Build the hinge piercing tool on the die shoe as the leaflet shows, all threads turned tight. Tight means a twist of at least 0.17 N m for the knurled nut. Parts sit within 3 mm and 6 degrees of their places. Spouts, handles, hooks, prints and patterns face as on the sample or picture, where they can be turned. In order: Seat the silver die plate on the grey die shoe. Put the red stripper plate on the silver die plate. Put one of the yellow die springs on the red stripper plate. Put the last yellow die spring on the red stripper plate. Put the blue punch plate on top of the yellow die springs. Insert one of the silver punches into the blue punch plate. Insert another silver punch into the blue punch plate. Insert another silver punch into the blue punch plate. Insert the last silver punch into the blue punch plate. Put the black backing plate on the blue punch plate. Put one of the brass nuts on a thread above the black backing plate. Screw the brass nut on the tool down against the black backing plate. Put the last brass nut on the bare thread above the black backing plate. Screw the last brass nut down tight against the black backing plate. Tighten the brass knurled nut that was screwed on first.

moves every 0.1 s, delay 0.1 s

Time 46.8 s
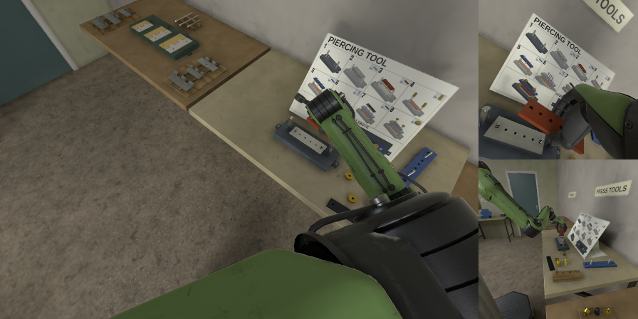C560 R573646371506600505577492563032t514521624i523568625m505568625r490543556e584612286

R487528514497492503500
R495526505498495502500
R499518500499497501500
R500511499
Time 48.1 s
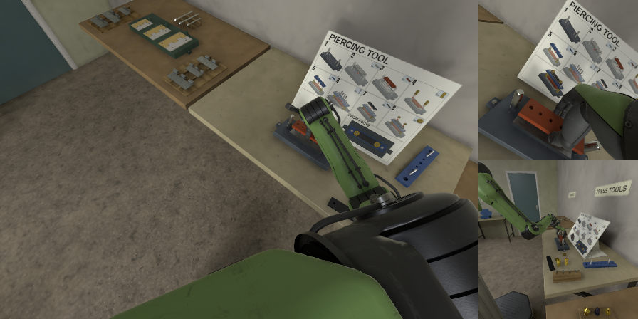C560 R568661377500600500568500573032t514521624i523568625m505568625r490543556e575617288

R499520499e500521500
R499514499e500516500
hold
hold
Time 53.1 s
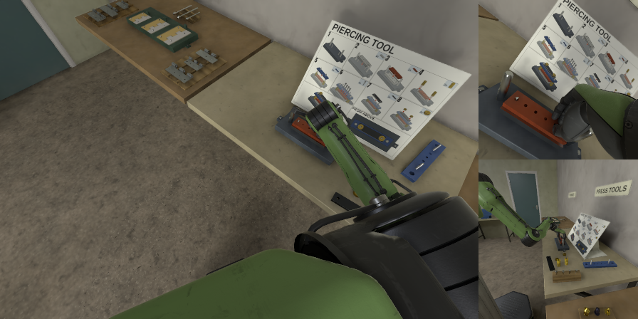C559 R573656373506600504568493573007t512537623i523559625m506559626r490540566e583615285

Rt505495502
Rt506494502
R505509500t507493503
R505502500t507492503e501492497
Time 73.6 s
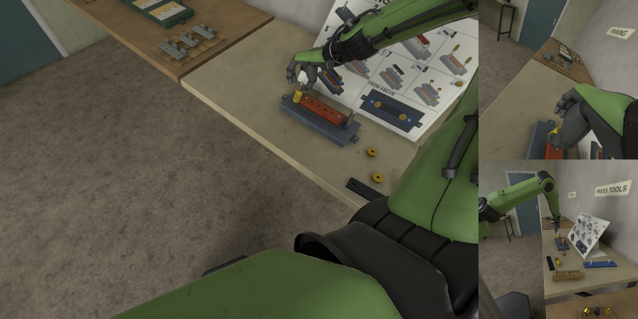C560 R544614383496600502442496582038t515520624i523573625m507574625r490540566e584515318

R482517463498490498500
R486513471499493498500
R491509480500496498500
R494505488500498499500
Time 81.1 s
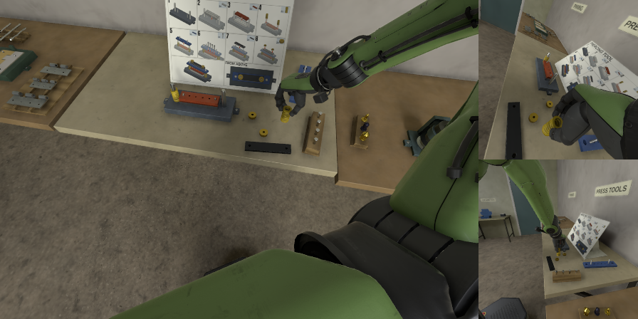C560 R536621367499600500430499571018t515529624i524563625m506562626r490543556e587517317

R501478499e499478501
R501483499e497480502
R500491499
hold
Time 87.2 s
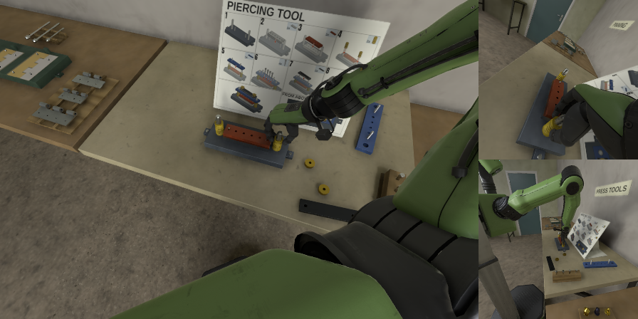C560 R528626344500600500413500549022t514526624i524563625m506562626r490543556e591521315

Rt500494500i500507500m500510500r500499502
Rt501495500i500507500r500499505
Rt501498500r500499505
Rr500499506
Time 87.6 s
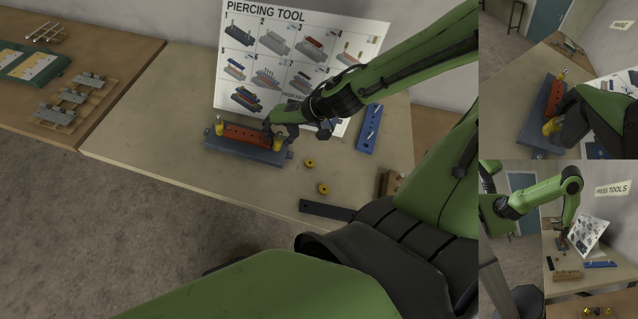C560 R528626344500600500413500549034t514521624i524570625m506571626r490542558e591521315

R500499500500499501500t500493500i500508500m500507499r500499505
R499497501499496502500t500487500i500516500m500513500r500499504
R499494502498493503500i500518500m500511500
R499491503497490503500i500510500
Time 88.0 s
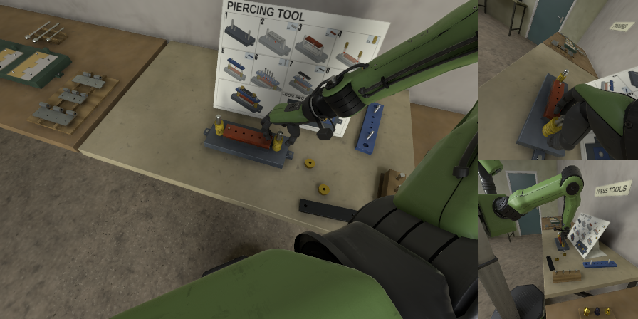C560 R528625344498600499411499546054t515512624i524582625m506582625r490541565e592521314

R503489508496488504500i500501500
R511487514495486504500i500497500
R521486521495487504500
R531485528496490504500
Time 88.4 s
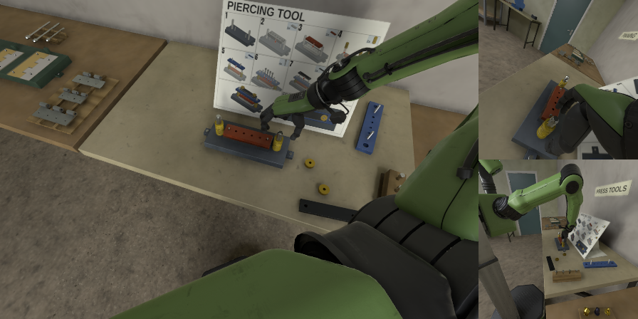C560 R530621347494600493405496532063t515508624i524587625m506585625r490541566e592520314

R537485531497494503500
R541486530498497502500
R543487528
R544487525
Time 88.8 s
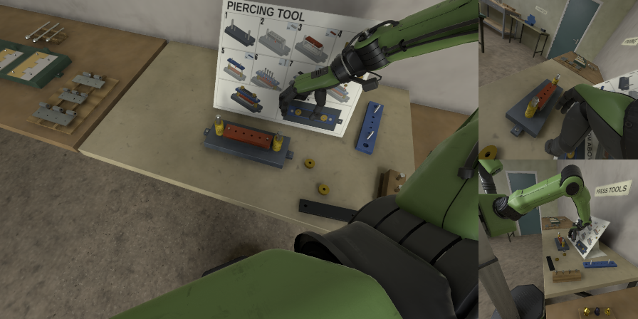C560 R547614361490599488403493522062t515508624i524586625m506585625r490541566e594522313

R546487522500500500500
R548488518501501500500
R549488513
R550488508500501500500
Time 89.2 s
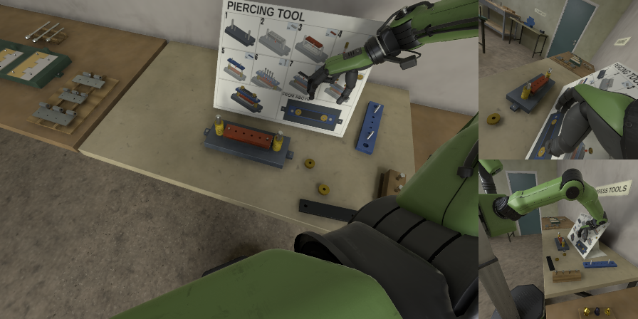C560 R564609369489599488403492523062t515508624i524586625m506585625r490541566e596525312

R551487503
R551487499499501500500
R551486497500502499500
R550486496501503499500
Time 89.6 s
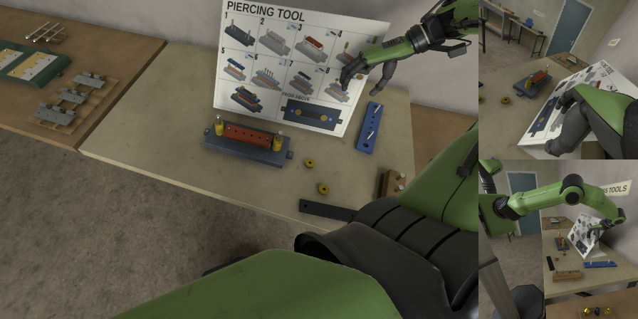C560 R586604371488599489403491524062t515508624i524586625m506585625r490541566e599530311

R547495495502505497500e507513495
R541512496504508495500
R528529498504508494500
R512545498503508494500
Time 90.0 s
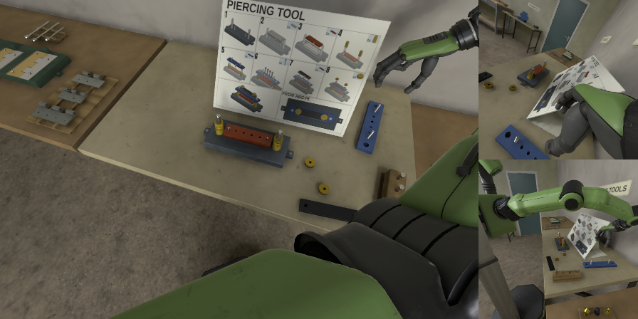C560 R607604369491599494406494533062t515508624i524586625m506585625r490541566e603537308

R502547499503507494500
R499541499503507495500
R498528499503506497500
R499518499502505498500
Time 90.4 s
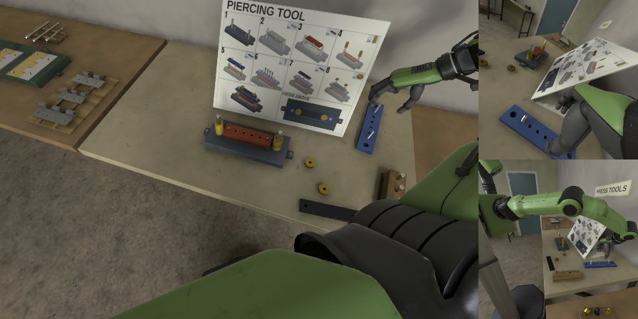C560 R609620368498600498409499541062t515508624i524586625m506585625r490541566e605540306

R500509500
R500504500
hold
R499500500500500500500
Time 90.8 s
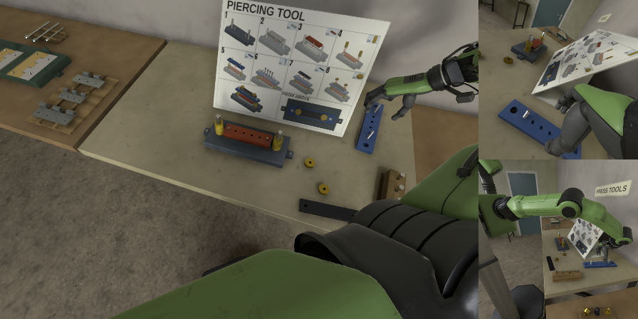C560 R609626368500600500411500545062t515508624i524586625m506585625r490541566e606541305

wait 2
R499500501
hold
R499500501
hold
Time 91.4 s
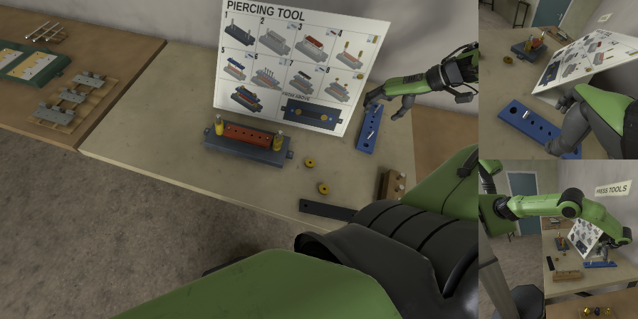C560 R609626368500600500411500545062t515508624i524586625m506585625r490541566e606541305

R499500500500500500500
hold
R500502500
R500509500e500508500
R500517500e500517500
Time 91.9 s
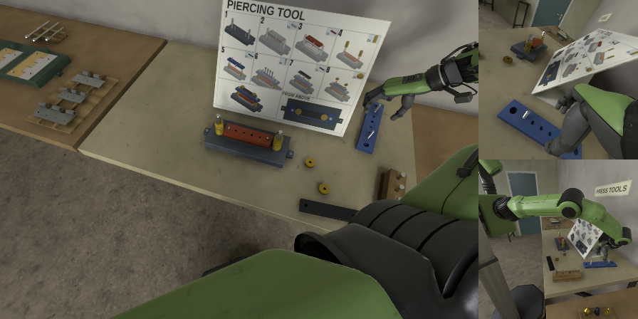C560 R608626368500600500411500545062t515508624i524586625m506585625r490541566e606541305

R500524500e500522500
R500526501e500524499
R500523501e500523500
R500517500500500500500e500519500
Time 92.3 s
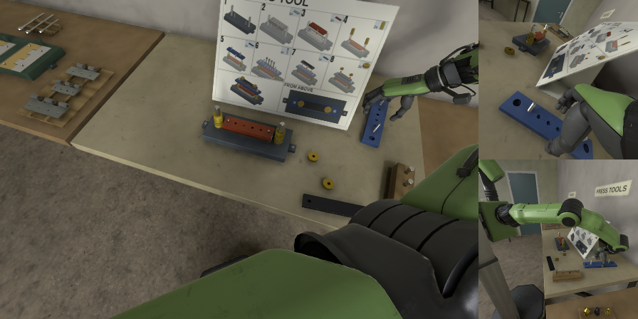C560 R608626368500600500411500545062t515508624i524586625m506585625r490541566e606541305

R500509500e500510500
R500502500
hold
hold
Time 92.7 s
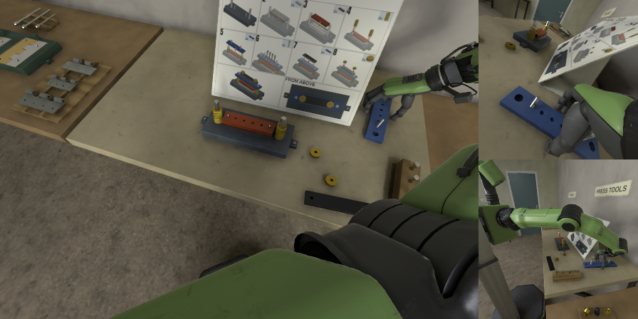C560 R609626369500600500411500545062t515508624i524586625m506585625r490541566e606541305

hold
Rt500506500i500494500m500495500
hold
Ri500495500m500495500
Rt500504500i500495500m500495500
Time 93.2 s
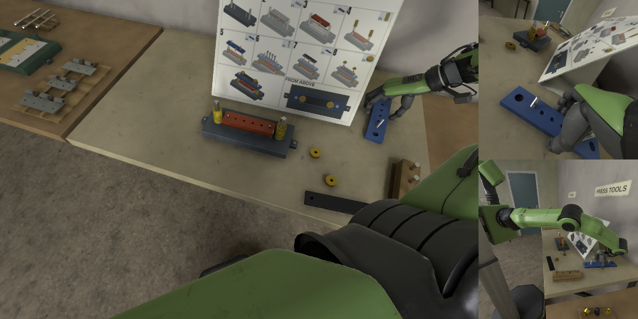C560 R609626368500600500411500545053t515513624i524581625m506581625r490541566e606541305

Rt500504500i500495500m500495500
Rt500504500i500495500m500495500
Rt500504500i500499500m500495500
Rt500504500i500498500m500498500
Rt501521496i499490498m500491497r500500498
Rt503535489i498482496m499484494r500500497
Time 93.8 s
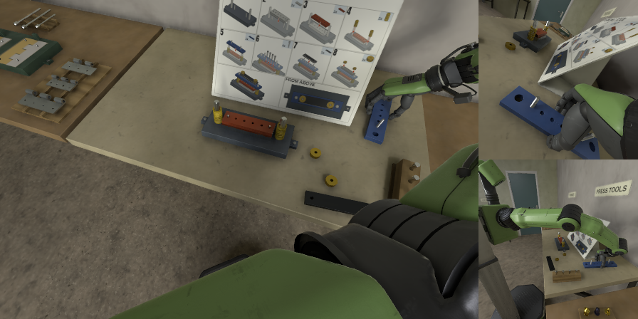C560 R609626368500600500411500545045t515516624i524577625m506576626r490541566e606541305

Rt504541486i498479495m499480493
Rt504541486i498478495m499479493r500500497
Rr500500497
Rt504541485
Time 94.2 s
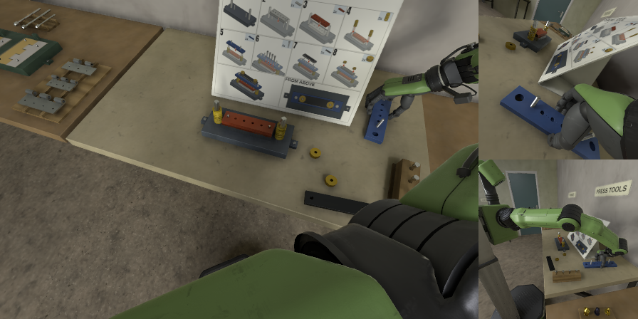C560 R609626368500600500411500545041t515519624i524575625m506575625r490541562e606541305

Rr500501497
hold
R500497500
R500493500r500501497e500493500
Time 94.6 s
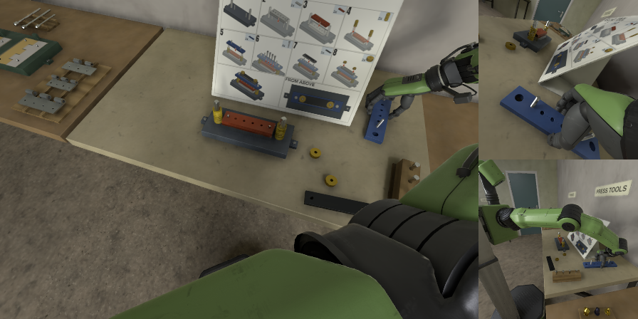C560 R609626368500600500411500545041t515519624i524575625m506575625r490542559e606541305

R499487500e500487500
R499481500e500482500
R498474499e499480501
R499470500e499477501
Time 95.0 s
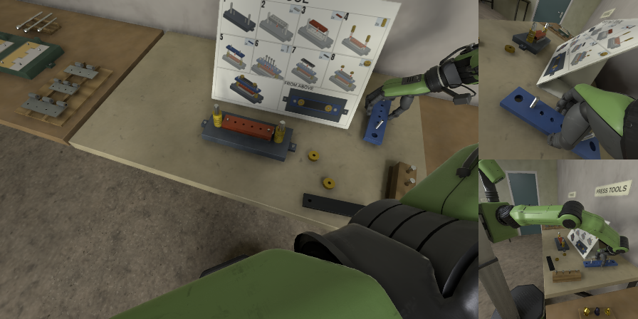C560 R608627368500600500411500545041t515518624i524575625m506575625r490542556e606540304

R499468500e499475501
R499469499e499476501
R499470499e499476501
R499471499e499477501
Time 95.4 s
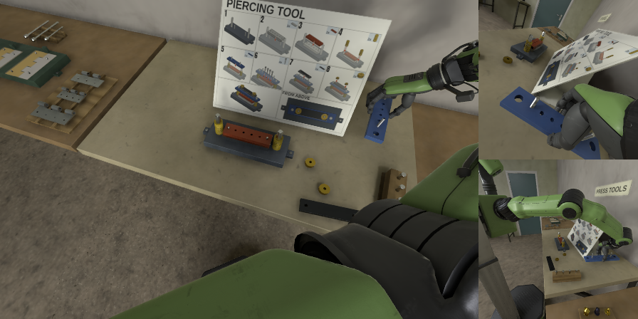C560 R608625368499600499411500545041t515518624i524575625m506575625r490542556e606541304

R499472499e500477501
R499473499e500477500
R499473498e500477500
R499473498e500477500
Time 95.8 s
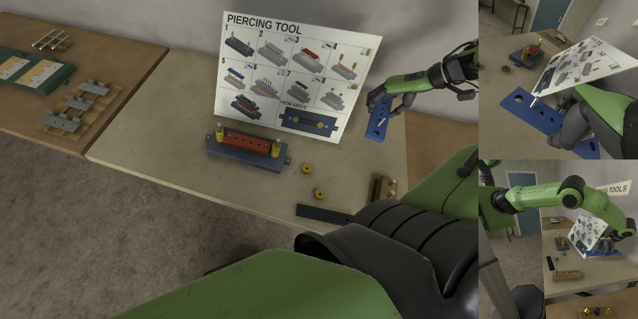C560 R608625368499600499411500545041t515518624i524575625m506575625r490542556e606540304

R499473498e500477500
R498473499e500477500
R498473499e500477500
R498473499e500477500
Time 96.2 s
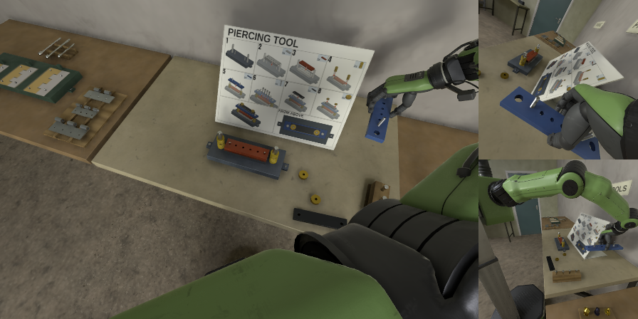C560 R608625368499600499411500545041t515518624i524575625m506575625r490542556e606541304

R499473498e500477500
R499473498e500477500
R499473498e500477500
R499474498e500477500
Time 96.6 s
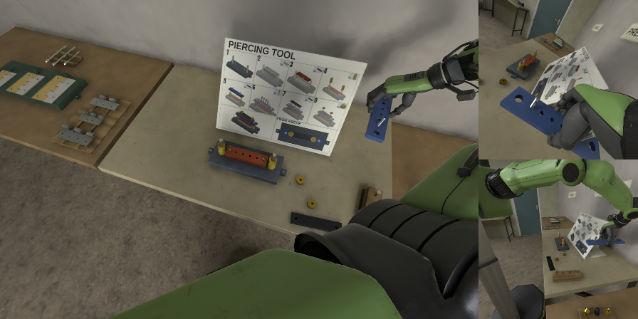C560 R608625368499600499411500545041t515518624i524575625m506575625r490542556e606541304

R499473498e500477500
R498472499e499477501
R498472499e499476501
R498473499e500477500
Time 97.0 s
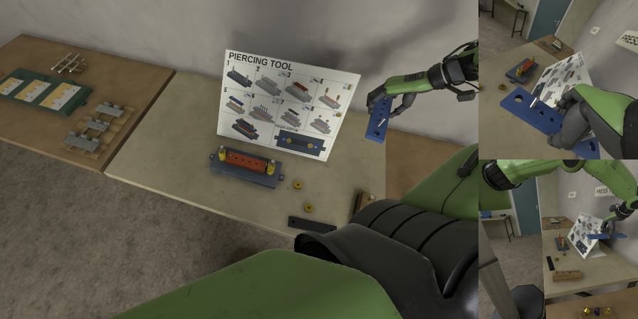C560 R608625368499600499411500545041t515518624i524575625m506575625r490542556e606541304

R499473498e500477500
R499473498e500477500
R499473498e500477500
R499474498e500477500
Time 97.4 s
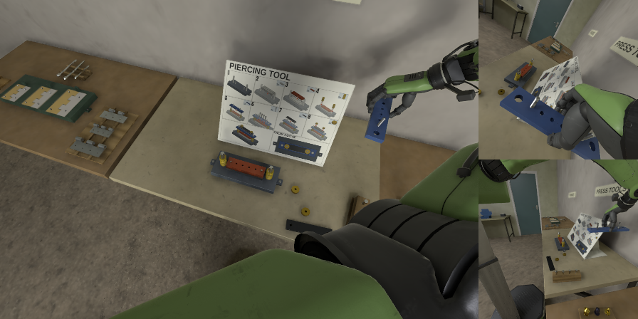C560 R608625368499600499411500545041t515518624i524575625m506575625r490542556e606541304

R498478499e500478500
R498482499e500482500
R499487499e500489500
R500491499
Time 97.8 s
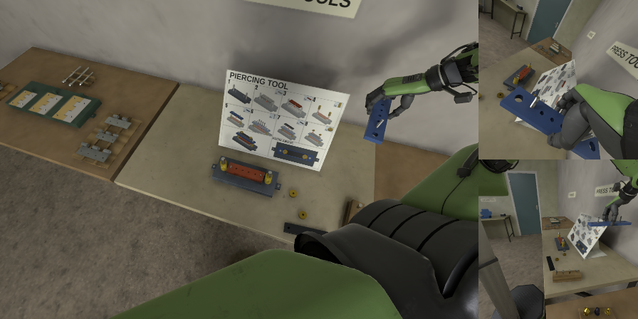C560 R608626368500600500411500545041t515518624i524575625m506575625r490542556e606541304

hold
hold
R499497500
hold
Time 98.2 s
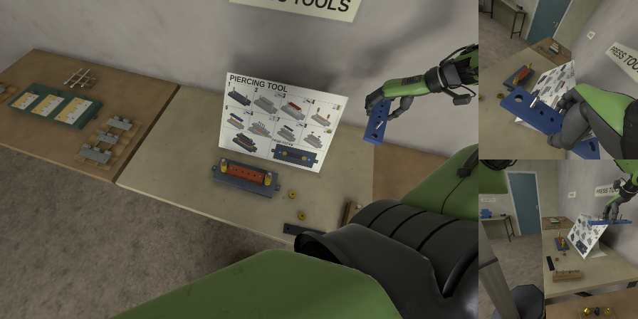C560 R608627368500600500411500545041t515518624i524575625m506575625r490542556e606541304

hold
R493501497499501502500
R487506494497503504500
R482511492496507505500
R479512493495510505500
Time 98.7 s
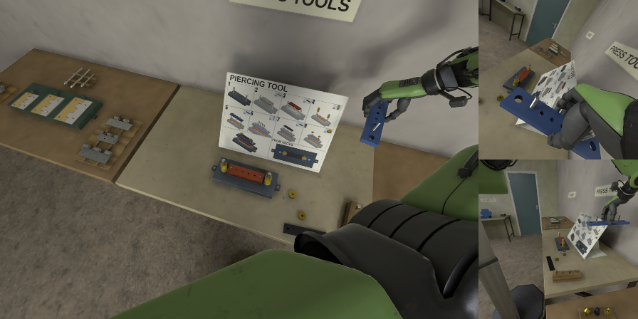C560 R605629366497600497412498548041t515518624i524575625m506575625r490542556e607542303

R476512497495514504500
R475511503496517503500
R474509509498519501500
R472508513501519500500
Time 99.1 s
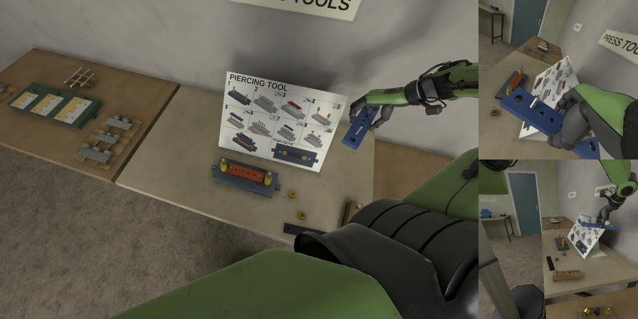C560 R596635365490599492423498563041t514518624i524575625m506575625r490542556e608543302

R471507514503519499500
R472506512505519498500
R473505509506518498500
R474504504507518497500
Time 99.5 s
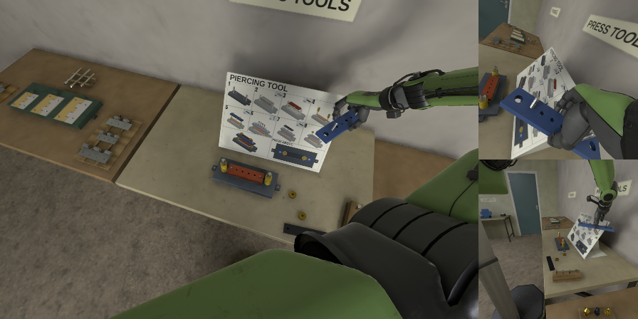C560 R585639371490599497443496582041t514518624i524575625m506575625r490542556e608542301

R477503498507518497500
R480503493507518497500
R483503486506518497500
R486503480506519497500
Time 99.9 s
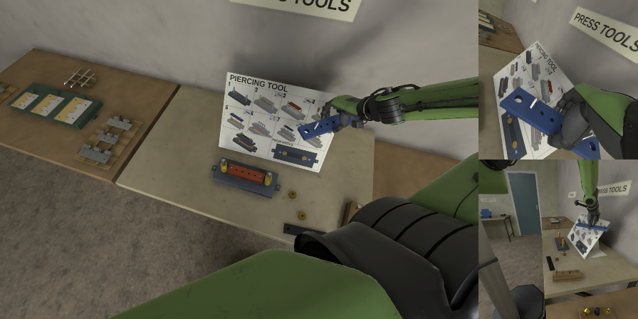C560 R575642370496599510470489595041t514518624i524575625m506575625r490542556e610544298

R490502474505519497500
R493502469504519497500
R496501465502519498500
R499501463501519499500e508521482
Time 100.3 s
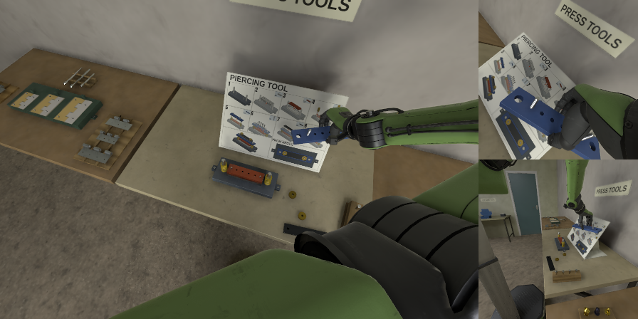C560 R571644361503599516493484598041t514518624i524575625m506575625r490542556e613550293

R500499463501519499500e507522481
R501499464501519501500e507528477
R499500469501519503500e505545462
R496502475501519504500e499563453
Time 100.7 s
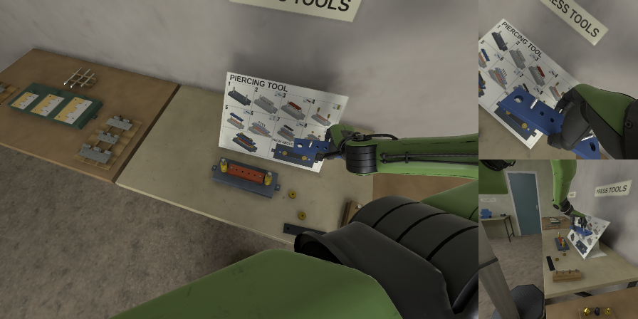C560 R572644346507598516521482596041t514518624i524575625m506575625r490542556e617560283

R491505481500518504500e487574454
R487505486498517504500e476573465
R482506489495517504500e464572475
R480505491493516505500t506542484i498478494m500480493r500501500
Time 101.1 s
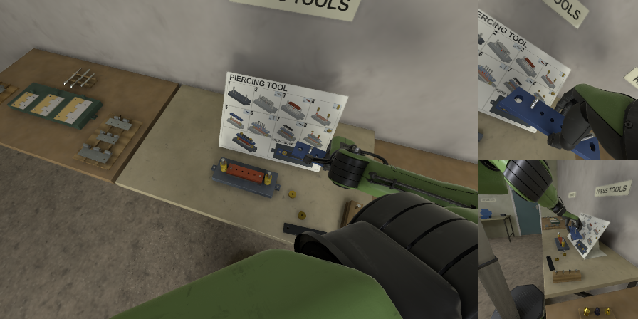C560 R568647337506599513550486585041t514518624i524575625m506575625r490542556e608596262

R481505491493514505500
R485503492493510504500
R490502494495507502500
R494500496497504502500
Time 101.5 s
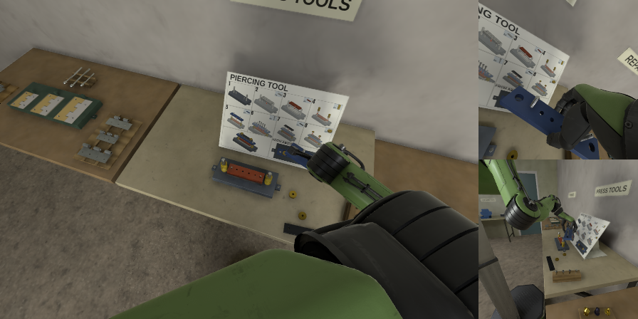C560 R561650334501600502566497575041t516518624i524575625m507575625r490543556e595611260

R496499497498502501500
hold
hold
hold
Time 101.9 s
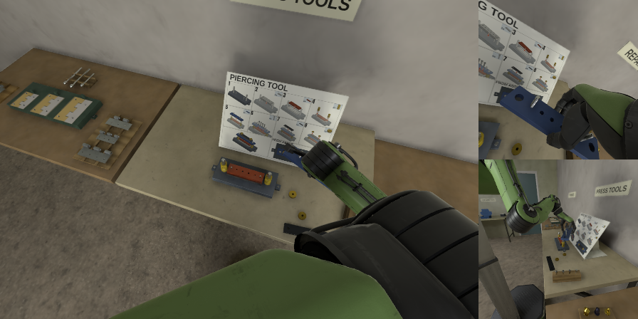C560 R560650333500600500568500573041t516518624i524575625m507575625r490543556e593612260

hold
hold
hold
R498497498t503541484
